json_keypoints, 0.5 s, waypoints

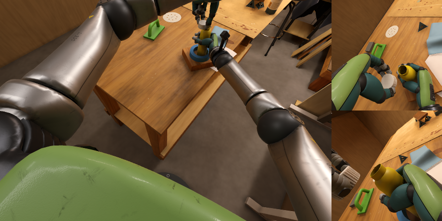R 764 192 124, 19 97 -18, 98 -19 0, 2, tips 16 33 123, 22 53 124, 4 47 121, -12 47 120, -28 60 107. L 712 161 226, -1 0 -100, -66 -75 1, 29, tips 15 -24 124, 24 -67 126, 5 -68 125, -10 -43 56, -22 -42 51. Camera 109 30 566, 44 22 -87, 45 -89 0
{"right": {"points": [741.8, 76.4, 144.8, 753.5, 194.4, 123.7, 775.1, 190.2, 123.7], "thumb": [15.9, 33.2, 122.5], "index": [21.9, 53.1, 123.9], "middle": [4.3, 47.1, 120.8], "ring": [-12.4, 46.6, 119.8], "little": [-27.6, 60.5, 107.4]}, "left": {"points": [712.3, 161.1, 345.9, 695.3, 142.4, 226.0, 727.7, 178.9, 225.7], "thumb": [15.0, -23.9, 124.5], "index": [24.0, -66.9, 125.7], "middle": [5.3, -68.4, 125.2], "ring": [-9.9, -43.0, 55.6], "little": [-21.6, -41.5, 50.6]}}

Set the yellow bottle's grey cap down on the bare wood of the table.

{"right": {"points": [740.5, 76.1, 144.9, 728.4, 199.1, 123.7, 799.8, 184.6, 123.9], "thumb": [15.8, 5.5, 124.0], "index": [20.9, 80.0, 125.1], "middle": [4.1, 78.0, 125.1], "ring": [-12.5, 76.2, 121.9], "little": [-30.1, 84.5, 109.6]}, "left": {"points": [609.0, 190.1, 295.4, 594.4, 178.8, 175.6, 620.5, 201.4, 175.2], "thumb": [18.3, -57.0, 112.3], "index": [21.2, -47.7, 119.7], "middle": [6.1, -53.4, 118.7], "ring": [-10.0, -43.2, 55.4], "little": [-20.9, -40.7, 51.2]}}
